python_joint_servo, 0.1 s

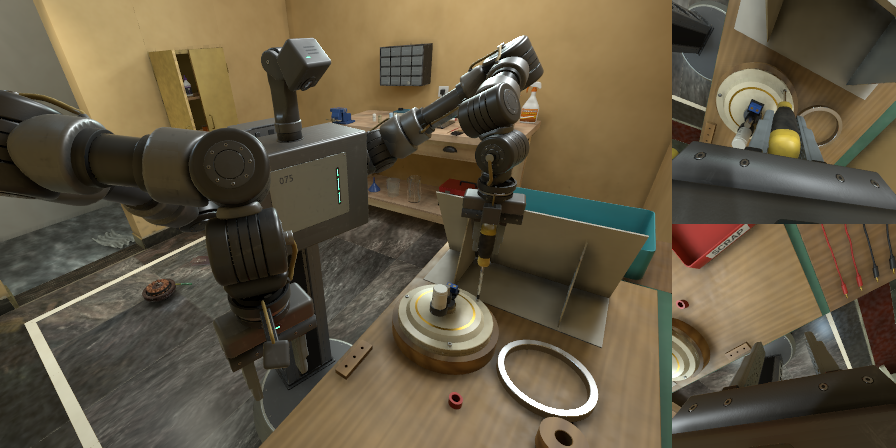R joints 133 34 -122 110 -72 30 -19, 490 -271 248, 0 0 -100, 0 -100 0, 56. L joints 130 32 -117 118 -71 27 112, 461 233 232, 1 0 -100, 87 49 1, 29. Torso joints 690. Base. Camera 787 -345 634, -75 46 -48, 56 83 -7
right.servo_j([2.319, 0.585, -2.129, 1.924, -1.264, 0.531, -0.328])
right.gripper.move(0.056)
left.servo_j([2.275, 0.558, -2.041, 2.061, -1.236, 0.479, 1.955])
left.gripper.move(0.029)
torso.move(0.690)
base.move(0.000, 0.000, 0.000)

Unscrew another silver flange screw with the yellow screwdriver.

left.servo_j([2.264, 0.561, -2.021, 2.053, -1.260, 0.481, 2.482])
left.gripper.move(0.000)
